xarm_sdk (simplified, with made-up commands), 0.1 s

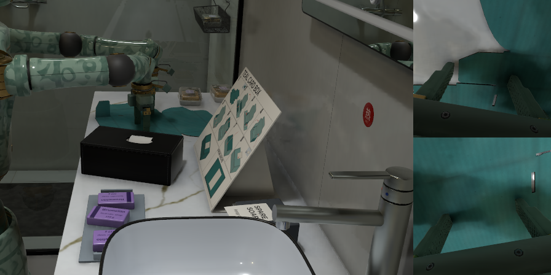R 579 -43 15, 1 0 -100, -6 -100 0, 95. L 671 130 16, -3 -8 -100, -17 -98 8, 81. Base. Camera -17 -1657 658, 43 82 -37, 89 -45 5
right.set_servo_cartesian([579.2, -43.3, 14.8, 179.9, -0.6, -3.7])
right.set_gripper_position(737)
left.set_servo_cartesian([670.8, 130.4, 16.3, 175.3, 1.1, -9.8])
left.set_gripper_position(625)
base.move(0.0, 0.0, 0.0)

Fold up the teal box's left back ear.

right.set_servo_cartesian([578.5, -43.6, 1.5, 179.1, -0.1, -3.6])
right.set_gripper_position(744)
left.set_servo_cartesian([671.9, 122.3, 12.7, 174.9, 1.2, -9.8])
left.set_gripper_position(620)
base.move(0.0, -0.1, 0.0)
